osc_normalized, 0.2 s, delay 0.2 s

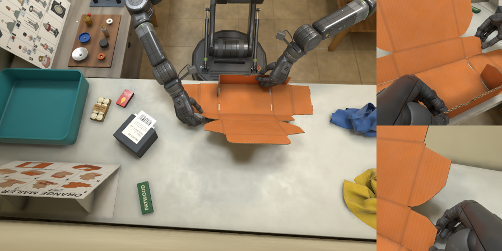R 688 -171 796, -5 57 -82, 100 9 0, 20, tips 14 30 124, 21 64 125, 4 64 125, -12 64 122, -28 67 109. L 525 57 822, -25 -55 -80, -97 9 24, 0, tips 16 -39 124, 21 -51 125, 5 -52 125, -12 -52 121, -27 -50 109. Base. Camera 1103 -159 1709, -37 -6 -93, -6 100 -4

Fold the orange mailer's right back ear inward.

[-0.107, 0.171, 0.052, -0.140, -0.035, -0.035, 0.59, 0.000, 0.000, 0.000, 0.000, 0.000, 0.000, 0.000, 0.000, 0.000, 0.000, 0.000, 0.000, 0.000, 0.000, 0.000, 0.000, 0.000, 0.000, 0.000, 0.000, 0.000, 1.00, 0.000, 0.000, 0.000, 0.000, 0.000, 0.000, 0.000, 0.000, 0.000, 0.000, 0.000, 0.000, 0.000, 0.000, 0.000, 0.000, 0.000, 0.000]
